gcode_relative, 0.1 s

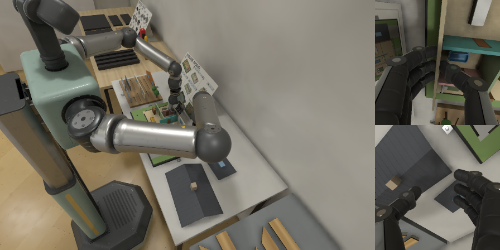R 462 -261 160, 0 0 -100, 75 66 0, 49, tips 0 -34 145, 23 32 146, 0 33 147, -23 33 147. L 584 100 60, 9 1 -100, -99 13 -9, 0, tips 0 10 145, 23 -8 146, 0 -8 146, -23 -8 147. Base. Camera 45 -717 995, 42 54 -73, 83 -55 7

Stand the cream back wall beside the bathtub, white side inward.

T2 G91 G1 X0.0 Y0.0 Z0.0 A0.0 B0.0 C0.0 S1.3
